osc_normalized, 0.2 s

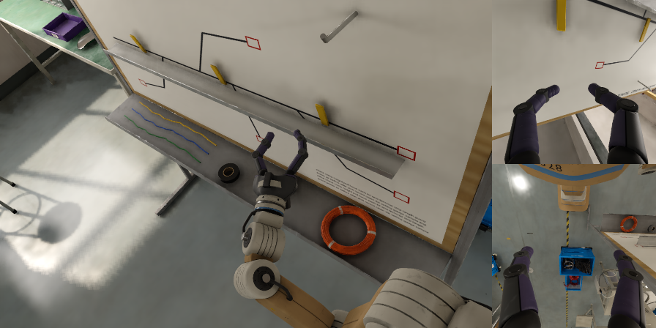R 284 19 798, 0 0 -100, 0 100 0, 126, tips 0 -74 146, 0 74 147. L 249 678 532, 89 43 16, -40 90 -18, 46, tips 0 31 146, 0 -31 147. Camera -129 253 1177, 34 54 -77, 62 -74 -25

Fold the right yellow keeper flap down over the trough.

[0.000, 0.000, 0.000, 0.000, 0.000, 0.000, -1.00, 0.000, 0.000, 0.000, 0.000, 0.000, 0.000, 0.140, -0.008, -0.061, 0.044, 0.119, -0.193, 0.28, 0.000, 0.000, 0.000, 0.000, 0.000, 0.000]
